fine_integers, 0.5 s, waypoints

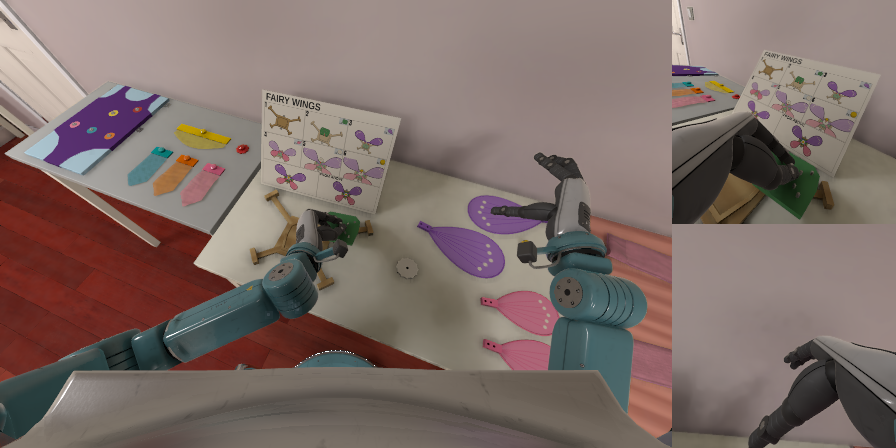R 469 -344 197, 79 20 -57, 57 -56 60, 96, tips 15 -12 123, 21 106 124, 4 106 125. L 458 -5 77, 44 -65 -62, -82 -57 0, 0, tips 15 -36 124, 17 -52 126, 6 -44 67. Base. Head 0 60. Camera 170 1 574, 50 0 -87, 0 -100 0
46940,-34438,19717,22230,13082,12882,9600,1504,-1202,12307,2122,10564,12425,404,10633,12532,45771,-527,7677,22206,-11681,10777,0,1496,-3631,12444,1697,-5199,12574,627,-4381,6704,0,0,0,-9,10461

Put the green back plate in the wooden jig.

46813,-34494,19755,22221,13074,12907,9600,1500,-1198,12308,2123,10560,12426,403,10630,12534,45682,-564,7777,22210,-11691,10801,0,1595,-4203,12228,1745,-4725,12481,624,-4381,6692,1997,814,0,-26,10455
